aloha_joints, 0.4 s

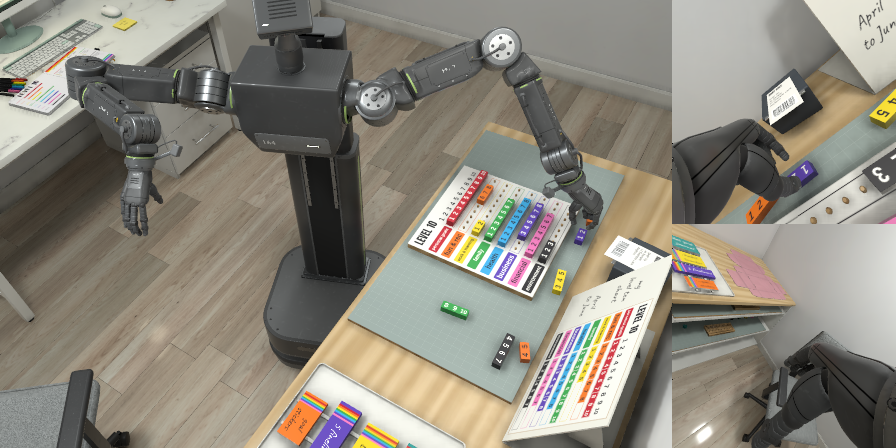R joints 144 76 -129 137 76 -72 62, 420 -258 1084, 0 0 -100, 100 0 0, 81, tips 13 -10 103, 18 89 104, 3 90 105, -11 90 102, -24 88 86. L joints 51 124 -103 94 61 -20 76, 130 737 895, 0 -1 -100, -31 -95 1, 13, tips 12 -21 105, 13 -58 106, 5 -37 62, -9 -33 56, -18 -33 50. Torso joints 719. Base. Camera 1250 436 2099, -64 -19 -75, -21 97 -8
[0.898, 2.170, -1.800, 1.635, 1.072, -0.352, 1.322, 0.16, 0.012, -0.021, 0.105, 0.013, -0.058, 0.106, 0.005, -0.037, 0.062, -0.009, -0.033, 0.056, -0.018, -0.033, 0.050, 2.519, 1.321, -2.260, 2.397, 1.323, -1.251, 1.091, 1.00, 0.013, -0.010, 0.103, 0.018, 0.089, 0.104, 0.003, 0.090, 0.105, -0.011, 0.090, 0.102, -0.024, 0.088, 0.086, 0.719, 0.000, 0.000, 0.000]

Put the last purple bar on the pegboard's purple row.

[0.879, 2.152, -1.809, 1.587, 1.115, -0.317, 1.292, 0.17, 0.012, -0.022, 0.105, 0.013, -0.057, 0.106, 0.005, -0.037, 0.062, -0.009, -0.033, 0.056, -0.018, -0.033, 0.050, 2.518, 1.320, -2.260, 2.397, 1.323, -1.251, 1.091, 1.00, 0.013, -0.010, 0.103, 0.018, 0.089, 0.104, 0.003, 0.090, 0.105, -0.011, 0.090, 0.102, -0.024, 0.088, 0.086, 0.719, 0.000, 0.000, 0.000]
